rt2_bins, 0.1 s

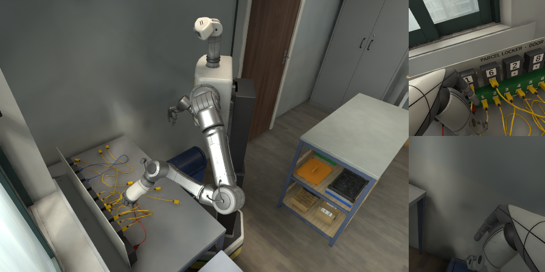R 330 -317 129, 13 11 -99, 65 -76 0, 18, tips 15 27 134, 17 75 135, 7 47 81, -11 44 71. L 384 418 175, 27 -21 -94, -60 -80 0, 18, tips 15 -27 135, 16 -75 136, 7 -47 80, -11 -43 72. Base. Camera 20 1147 1146, 4 -79 -61, -100 -8 4

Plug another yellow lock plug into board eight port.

0 128 128 128 128 128 128 211 128 128 128 128 128 128 128 128 128 128 128 128 128 128 128 128 128 128 211 128 128 128 128 128 128 128 128 128 128 128 128 129 123 115
